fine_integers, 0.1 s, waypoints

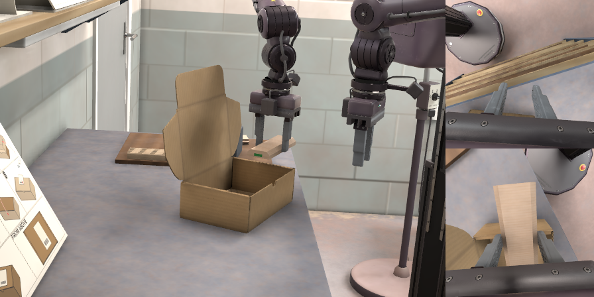R 398 -51 986, 0 0 -100, -68 73 0, 55. L 344 259 1041, 0 0 -100, 70 71 0, 40. Base. Camera 1077 1451 1412, -34 -91 -26, -94 33 5
39758,-5145,98636,11562,-29186,58,5511,34370,25891,104055,11946,29052,-51,3987,0,0,0

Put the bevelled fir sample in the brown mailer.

47256,1628,98339,12698,-28718,33,4912,34386,25833,104070,11943,29052,-33,3987,-6,24,1
